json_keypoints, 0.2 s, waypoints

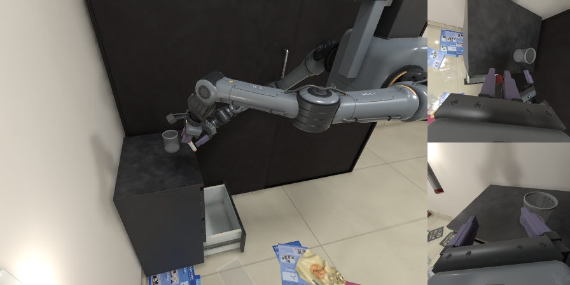R 691 -186 103, 83 47 -30, 51 -85 10, 94. L 716 8 246, 33 -39 -86, 0 -91 41, 19. Base. Camera 687 723 733, -9 -80 -59, -99 12 0
{"right": {"points": [591.3, -242.4, 139.1, 662.0, -137.8, 97.7, 720.4, -234.8, 109.0]}, "left": {"points": [677.1, 55.1, 348.8, 716.2, -9.6, 253.6, 716.2, 25.9, 237.5]}, "base": [0.0, 0.0, 0.000]}

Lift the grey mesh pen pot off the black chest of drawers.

{"right": {"points": [594.2, -262.0, 136.9, 678.8, -167.7, 96.9, 722.5, -272.5, 104.0]}, "left": {"points": [674.4, 47.4, 368.3, 713.3, -8.9, 269.1, 716.2, 9.5, 261.9]}, "base": [0.1, 0.0, 0.000]}
